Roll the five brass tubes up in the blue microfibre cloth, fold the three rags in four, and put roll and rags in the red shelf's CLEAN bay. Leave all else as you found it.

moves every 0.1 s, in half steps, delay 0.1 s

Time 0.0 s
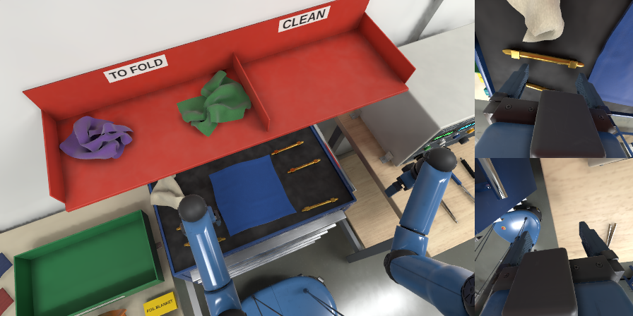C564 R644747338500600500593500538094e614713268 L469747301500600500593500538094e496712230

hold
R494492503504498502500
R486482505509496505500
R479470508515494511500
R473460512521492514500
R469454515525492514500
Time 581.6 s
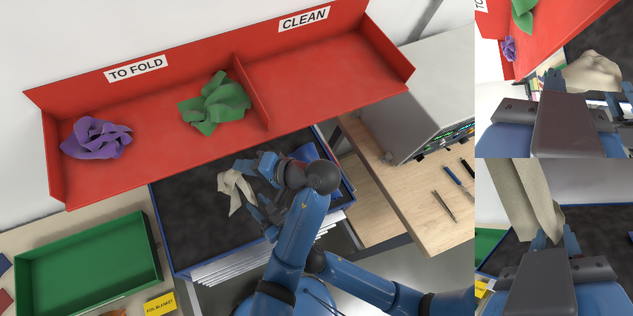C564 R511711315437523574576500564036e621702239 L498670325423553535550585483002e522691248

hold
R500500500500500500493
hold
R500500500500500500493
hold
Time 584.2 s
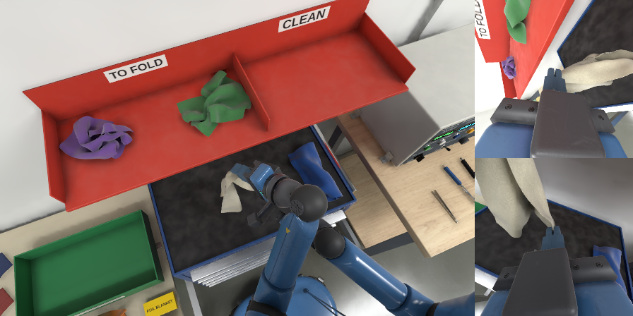C564 R522706322439533572562464570002e622702234 L498672323436553556543585470002e517698237

R519480512512490473500 L497508494500518500500
R519480512512490473500 L497506494500518500500
R519480512509492471500 L497508494500518500500
R519480510509492471500 L499508494500518500500
R519480512512490473500 L499508492500518500500
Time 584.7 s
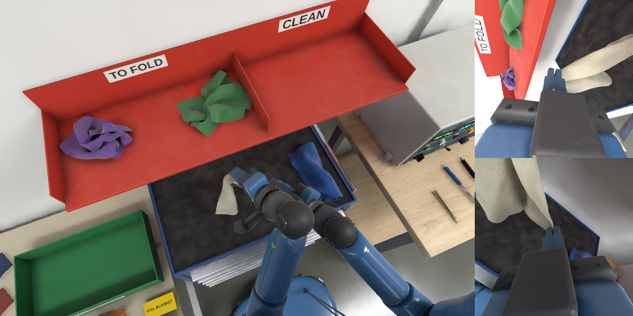C564 R528701326442542570543442570002e618702234 L497674321447553566537585462002e512701229

R519480512512490473500 L497508492500518500500
R519480512511492471500 L497506494500518500500
R517476511509490471500 L497508492500518500500
R515474511508490473500 L499510492498520496500
R513468511506488473500 L497510492495522492500
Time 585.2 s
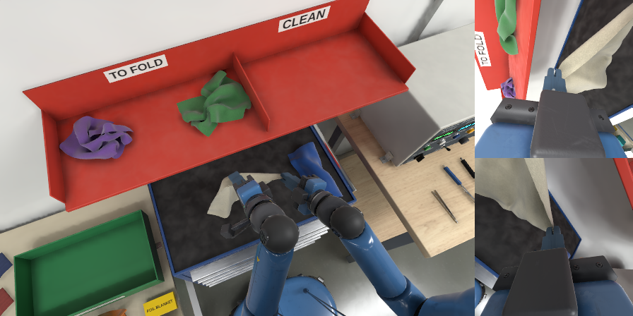C564 R533695329448549569518427566002e613703237 L497676320460553575530585456002e509703221

R511466509505488471500 L495512492493524491500
R509466509503488472500 L495512492493524489500
R509466509503488472500 L497510490495524488500
R509464509503488472500 L497510490495524490500
R507470505502490478500 L497510492493520493500
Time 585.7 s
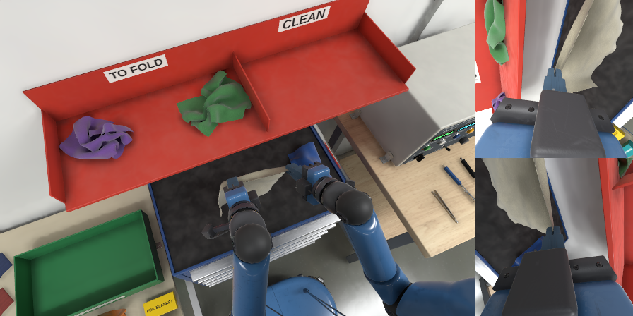C564 R536686332454559566490422562002e603704248 L496680317483559578527580446002e505703217

R506478503503492484500 L497506494495514492500
R504488504501496490500 L498502496498508496500
hold
hold
hold
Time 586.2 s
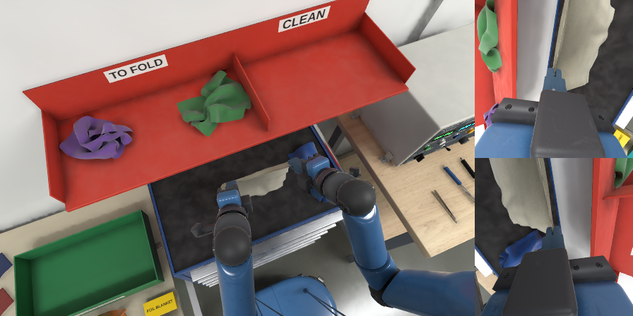C564 R537681333458564564476424560002e597703255 L496681316496563578524576440002e504703217

hold
hold
hold
hold
hold
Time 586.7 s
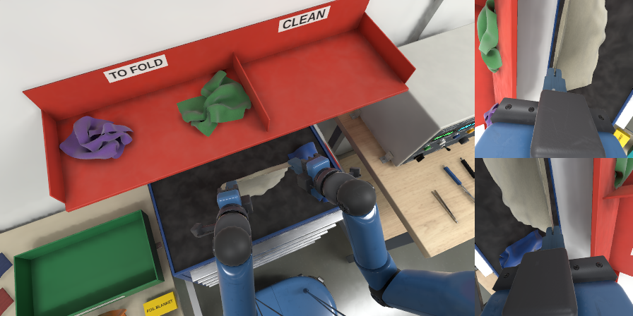C564 R537681333458564564476424560002e597703255 L496681316496563578524576440002e504703217

hold
hold
hold
hold
hold
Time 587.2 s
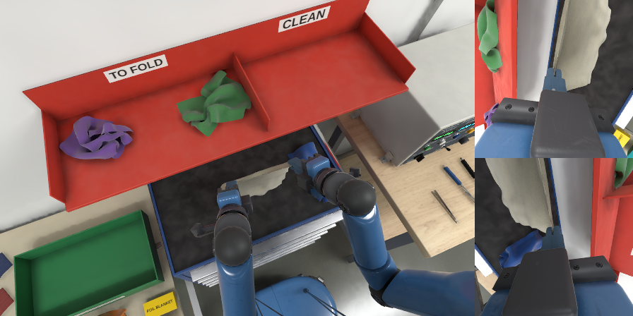C564 R537681333458564564476424560002e597703255 L496681316496562578524576440002e504703217

hold
hold
hold
hold
hold
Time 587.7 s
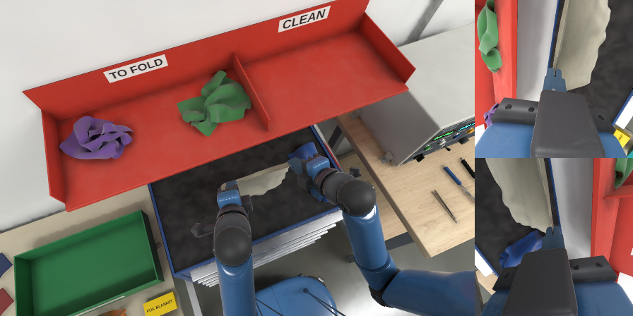C564 R537681333458564564476424560002e597703255 L496681316496563578524576440002e504703217

R504506498 L500510496498496502500
R503510494500498502500 L501522492
R505514490498498502500 L503534490498494502500
R507518485496498502500 L503542486496494502500
R507520483496498502500 L505544484496494504500
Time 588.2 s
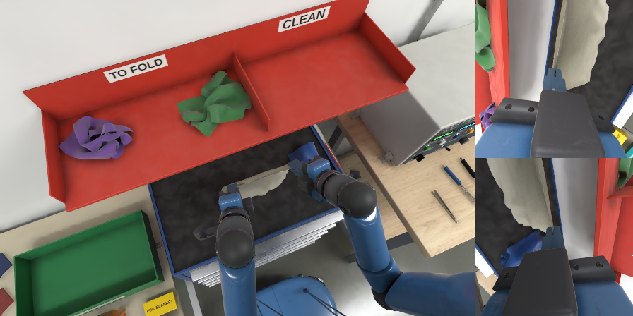C564 R538683332457564564475424560002e599704253 L496686315494563577525576440002e505704212

R507522485496498502500 L505546486496492504500
R505524490496496502500 L503546490494492503500
R504526496496496502500 L499546494494494503500
R502532504494500501500 L496546502494496501500
R497538512494502499500 L493544511494498501500
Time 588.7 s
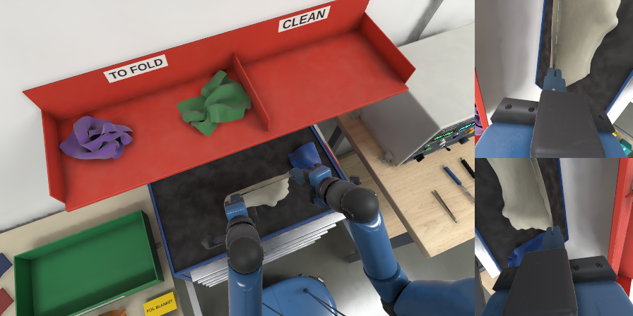C564 R539689328454566559474426562002e604704247 L498698312489566574526574438002e505704202

R494536521494500499500 L488542519492498499500
R493532529496500498500 L484538527492498499500
R491532533496502498500 L483534532492498499500
R489532533496502500500 L483532532492498499500
R489530533496502500500 L485532531492498499500
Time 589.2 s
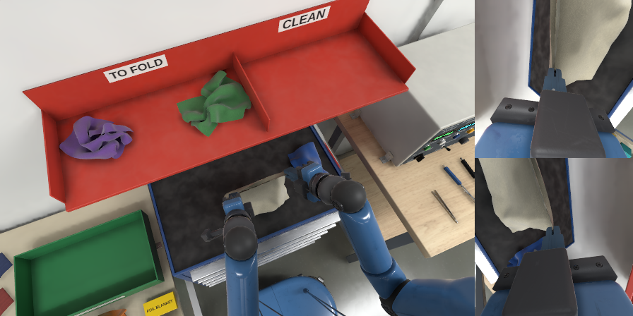C564 R536699334455570556473430566002e602704249 L496708318490571570528569434002e505704206

R491528533496502498500 L483532532494498501500
R491530533496500498500 L483532530494498501500
R489530533496500498500 L483532530492498499500
R489530533 L483532532492498499500
R489530535498502500500 L483530532494500499500
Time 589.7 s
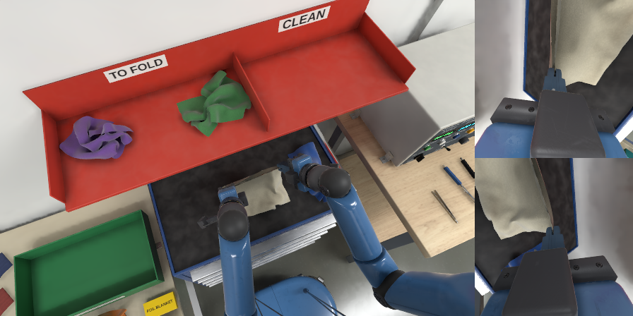C564 R532708343456573553471433569002e599703255 L492717327492575566530565430002e504704215

R491530535498502500500 L485530531494500501500
R491528533498502500500 L483530532492498501500
R489528533498502500500 L483530532492498501500
R491528533 L483530532494498499500
R492524527498502500500 L486526525
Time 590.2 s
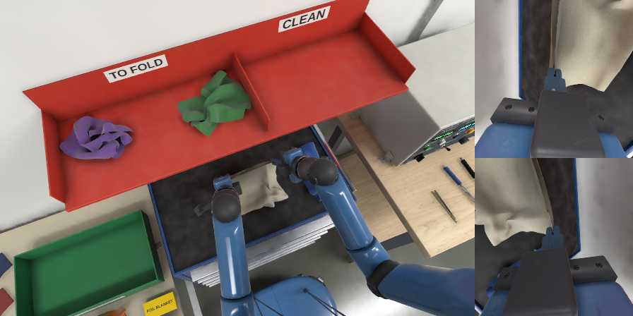C564 R529716352457574551471435570002e595702261 L488725336494579561530560426002e503702224

R496518520 L489518517496498500500
R499508510 L493510509
R502502502500500500500
hold
hold
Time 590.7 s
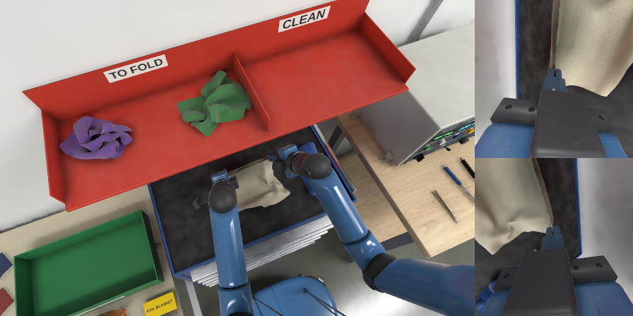C564 R527720357457575550471436571002e594702264 L486729340495580559532558425002e502701229

hold
R507504493 L499504492
R513508483 L503506486500500504500
R518512472502502502500 L506510479502500504500
R519516466 L508510473504498504500
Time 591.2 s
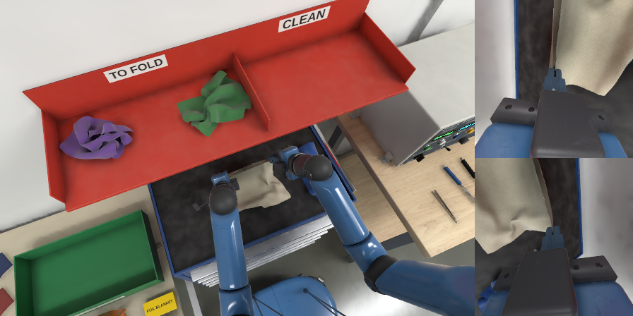C564 R528721355457575550471436571002e595702262 L487729339495580560531558425002e502701227

R521520466502502502500 L509512469505498506500
R523522468504502500500 L509514471505498506500
R521526470504502500500 L508518475507498505500
R520528472504502502500 L508520475507498505500
R520530474504502502500 L508520475505500506500
